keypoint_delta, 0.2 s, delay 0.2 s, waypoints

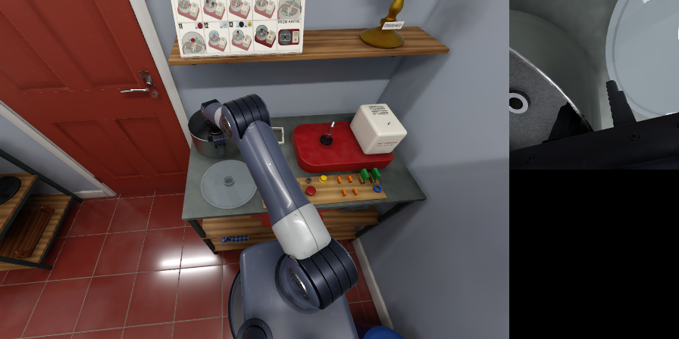R -158 703 604, 1 100 -1, 29 -1 -96, 32. Base. Camera 773, 0 82 57, 100 0 0

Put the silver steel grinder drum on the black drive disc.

R500500500509500470491501531 B500499500
